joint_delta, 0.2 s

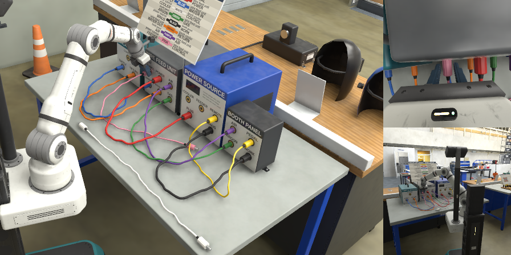R joints -47 37 79 -15 45 36, 565 482 139, 37 13 -92, 34 -94 0, 32. Torso joints 459. Base. Camera 35 -1289 1162, 33 74 -59, 93 -36 7

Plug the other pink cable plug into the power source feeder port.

R499485503502511498500 B500500500
